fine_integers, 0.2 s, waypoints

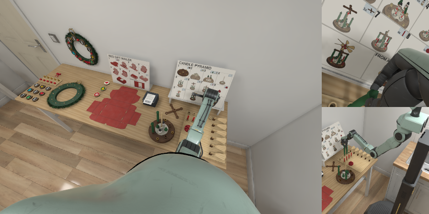R 764 -117 177, 0 0 -100, 96 -27 0, 5, tips 19 38 148, 22 72 150, 8 53 85, -13 48 75. Base. Camera 101 22 936, 57 18 -80, 30 -95 0
76398,-11686,17679,24982,19000,17,518,1950,3783,14826,2194,7157,14962,763,5265,8535,-1322,4840,7539,0,0,0

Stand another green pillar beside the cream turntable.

76403,-11689,18567,24951,19102,43,0,2146,5659,14236,2448,5477,14329,768,5277,7877,-1321,4944,7041,88,0,5
